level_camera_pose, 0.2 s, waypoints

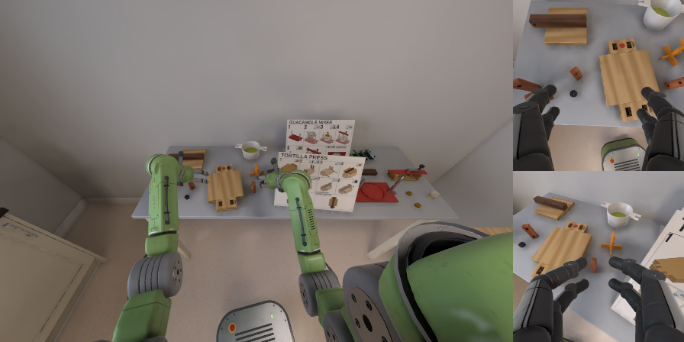R 46 608 523, -36 64 68, 88 0 47, 30, tips 18 -23 146, 18 23 146, -18 23 146, -18 -23 146. L -302 608 515, -1 85 53, 100 0 1, 122, tips 18 69 147, 18 -69 147, -18 -69 147, -18 69 147. Base. Camera 830, 0 74 68, 100 0 0
R511652381464564568588500547030t500500500i500500500m500500500r500500500 L424652379499585553600500501122t500500500i500500500m500500500r500500500 B500500500

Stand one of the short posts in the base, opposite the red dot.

R511652381464564567588500547030i500500501m500500501r500500501 L424652379499585553600500501123i500499501 B527552465
